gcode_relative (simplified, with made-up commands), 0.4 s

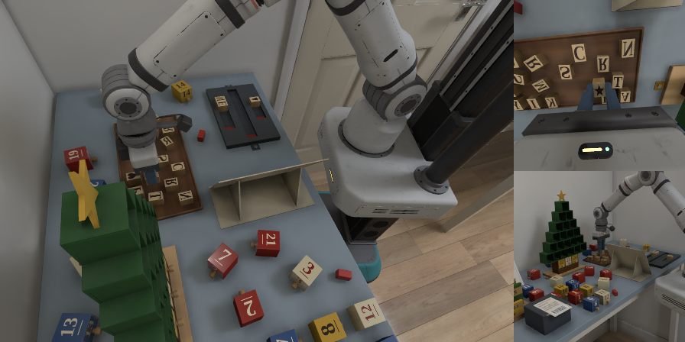R 626 175 60, 0 0 -100, -31 95 0, 21. Base. Camera 463 564 601, -11 -60 -79, -99 4 11

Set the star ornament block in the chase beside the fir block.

G91 G1 X-38.0 Y-42.9 Z21.6 A-0.2 B-0.3 C-29.3 S0.0
